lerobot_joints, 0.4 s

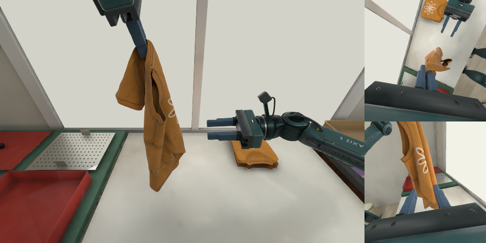R joints 62 56 -68 102 -27 43 -84, 474 -83 1080, 10 99 -12, 99 -9 7, 42. L joints 122 27 -79 85 -75 98 -23, 479 80 1290, 33 -17 -93, -94 -10 -32, 3. Torso joints 412. Base. Head 0 35. Camera 117 0 1357, 82 0 -57, 0 -100 0
{"right_j1.pos": 61.9, "right_j2.pos": 56.2, "right_j3.pos": -68.0, "right_j4.pos": 101.9, "right_j5.pos": -27.2, "right_j6.pos": 42.7, "right_j7.pos": -84.3, "right_grip.pos": 39, "left_j1.pos": 122.2, "left_j2.pos": 27.1, "left_j3.pos": -79.4, "left_j4.pos": 84.5, "left_j5.pos": -75.2, "left_j6.pos": 98.5, "left_j7.pos": -22.9, "left_grip.pos": 3, "t1.pos": 412.3, "forward.pos": 0.0, "left.pos": 0.0, "turn_left.pos": 0.0, "pan.pos": -0.1, "tilt.pos": 35.0}

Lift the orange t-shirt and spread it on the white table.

{"right_j1.pos": 61.9, "right_j2.pos": 56.3, "right_j3.pos": -68.0, "right_j4.pos": 101.9, "right_j5.pos": -27.2, "right_j6.pos": 42.6, "right_j7.pos": -84.3, "right_grip.pos": 39, "left_j1.pos": 122.4, "left_j2.pos": 27.2, "left_j3.pos": -79.6, "left_j4.pos": 84.8, "left_j5.pos": -75.3, "left_j6.pos": 98.3, "left_j7.pos": -19.6, "left_grip.pos": 5, "t1.pos": 412.3, "forward.pos": 0.2, "left.pos": 0.0, "turn_left.pos": 0.0, "pan.pos": 0.0, "tilt.pos": 35.0}
